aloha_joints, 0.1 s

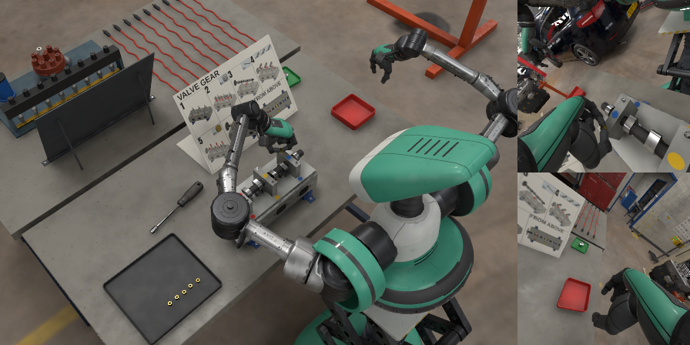R joints 125 87 -91 114 -102 85 -140, 472 -400 251, -1 0 -100, 97 -26 -1, 22, tips 15 21 124, 16 72 125, 6 44 74, -10 40 66, -21 39 60. L joints 105 25 -90 76 127 -77 -63, 501 -8 153, -1 2 -100, 37 93 1, 0, tips 17 -36 105, 19 -56 107, 7 -44 64, -10 -41 57, -22 -41 52. Torso joints 227. Base. Camera -257 697 1404, 47 -38 -80, -65 -76 -2
[1.824, 0.434, -1.568, 1.327, 2.216, -1.342, -1.098, 0.00, 0.017, -0.036, 0.105, 0.019, -0.056, 0.107, 0.007, -0.044, 0.064, -0.010, -0.041, 0.057, -0.022, -0.041, 0.052, 2.183, 1.514, -1.586, 1.986, -1.786, 1.490, -2.439, 0.23, 0.015, 0.021, 0.124, 0.016, 0.072, 0.125, 0.006, 0.044, 0.074, -0.010, 0.040, 0.066, -0.021, 0.039, 0.060, 0.227, 0.000, 0.000, 0.000]

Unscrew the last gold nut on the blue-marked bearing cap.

[1.929, 0.587, -1.681, 1.604, 2.066, -1.008, -0.547, 0.00, 0.018, -0.042, 0.102, 0.020, -0.048, 0.104, 0.007, -0.044, 0.064, -0.010, -0.041, 0.057, -0.021, -0.041, 0.051, 2.185, 1.513, -1.584, 1.985, -1.786, 1.493, -2.440, 0.23, 0.015, 0.021, 0.124, 0.016, 0.073, 0.125, 0.006, 0.044, 0.074, -0.010, 0.040, 0.066, -0.021, 0.039, 0.060, 0.226, 0.000, 0.000, 0.000]
